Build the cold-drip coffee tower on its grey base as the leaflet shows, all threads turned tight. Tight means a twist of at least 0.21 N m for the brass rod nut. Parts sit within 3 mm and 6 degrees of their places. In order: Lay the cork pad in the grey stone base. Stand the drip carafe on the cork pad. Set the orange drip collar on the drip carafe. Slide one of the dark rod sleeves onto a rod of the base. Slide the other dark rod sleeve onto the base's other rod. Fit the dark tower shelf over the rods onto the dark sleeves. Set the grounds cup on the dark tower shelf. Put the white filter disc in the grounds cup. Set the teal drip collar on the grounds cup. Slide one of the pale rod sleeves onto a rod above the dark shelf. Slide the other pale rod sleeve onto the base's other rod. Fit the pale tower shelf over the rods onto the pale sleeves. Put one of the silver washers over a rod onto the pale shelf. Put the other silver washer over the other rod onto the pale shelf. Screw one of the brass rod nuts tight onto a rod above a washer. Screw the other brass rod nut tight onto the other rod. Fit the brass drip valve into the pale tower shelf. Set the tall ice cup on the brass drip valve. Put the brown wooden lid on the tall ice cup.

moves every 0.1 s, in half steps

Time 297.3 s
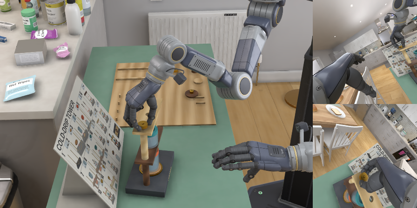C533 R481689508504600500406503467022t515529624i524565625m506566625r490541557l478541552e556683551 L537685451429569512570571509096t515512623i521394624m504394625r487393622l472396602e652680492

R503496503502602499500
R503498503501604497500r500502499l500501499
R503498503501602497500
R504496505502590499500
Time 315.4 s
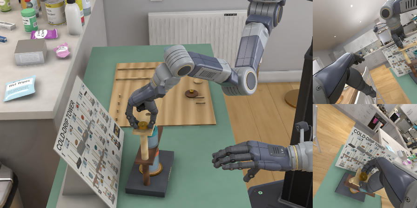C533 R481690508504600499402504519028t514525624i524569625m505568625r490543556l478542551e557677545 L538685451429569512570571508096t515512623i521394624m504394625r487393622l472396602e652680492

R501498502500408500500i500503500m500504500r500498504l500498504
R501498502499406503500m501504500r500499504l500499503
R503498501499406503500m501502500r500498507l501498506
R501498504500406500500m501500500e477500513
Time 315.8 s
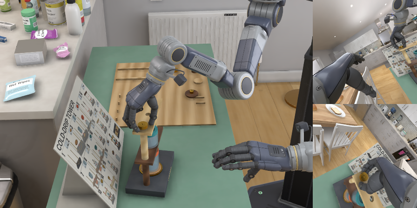C533 R481690508503600501414504450034t514523624i524571625m506572625r490541562l478539556e556683550 L538685451429569512570571509096t515512623i521394624m504394625r487393622l472396602e652680492

R501498504500406500500i499500500m500499500r500500503l500500503
R501498502498414501500r500500502l500500502
R503498501498446501500r500500502l500500502
R503498501
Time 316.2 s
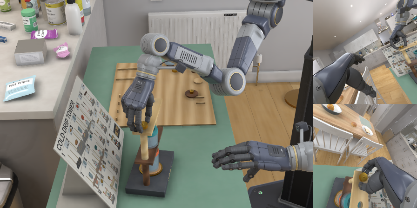C533 R480689508502600502449503414034t514523624i523572625m506571625r490540565l478539559e550681552 L537685451429569512570571509096t515512623i521394624m504394625r487393622l472396602e652680492

Rr500500501
R503498501500500500500
hold
hold
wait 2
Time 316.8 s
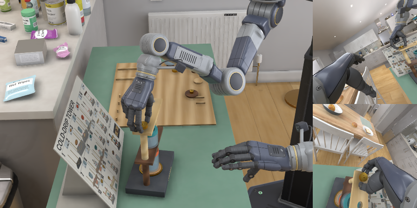C533 R480689508502600502449503414034t514523624i523572625m506571625r490541566l478539559e549681553 L537685451429569512570571508096t515512623i521394624m504394625r487393622l472396602e652680492

Rt501508500i500492500m500495500
R503500501500502500500t501510500i500490500
R503500501500504500500t500504500i500495500m500495500
R503500501500504500500t500498500i500500499m500495500
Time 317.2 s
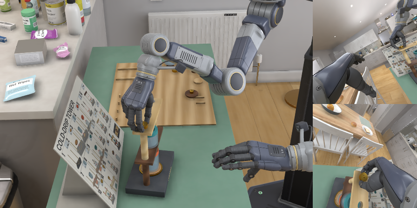C533 R480689508502600502447503415025t515527625i524566626m506567626r490541566l478539559e550681553 L538685451429569512570571508096t515512623i521394624m504394625r487393622l472396602e652680492

R503500501500504500500t501507499i500496499m500497499
R503500503500504500500t502519495i499490498m500493497r500500498l501500498
R503500503500512500500t503528491i498487497m500489495r500500497
R503500501500524500500t502521493i498489497m500491496l501500497
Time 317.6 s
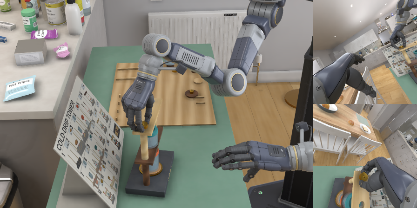C533 R481690508502600502441503419022t514529624i524565626m507566625r490541563l479539558e550681552 L538685451429569512570571508096t515512623i521394624m504394625r487393622l472396602e652680492

R503498501500536500500t502521493i498488496m499490496r500500497
R503498501500540500500t504522493m499489496r500500497l501500498
R501498502500526500500t506524492i498487496m499487495l500500498
Rt507527491i498486496m500486495r500500497l500500498
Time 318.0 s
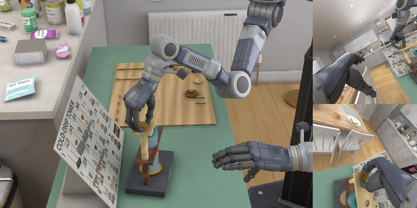C533 R481690508503600501425503434021t512529624i524564625m506566625r490540560l479539555e554683551 L538685451429569512570571509096t515512623i521394624m504394625r487393622l472396602e652680492

Rt508528490l500500498
Rt508527490r500501497l500501498
Rt507526491i497487496m499488495l500501498
Rt507524492i497488496
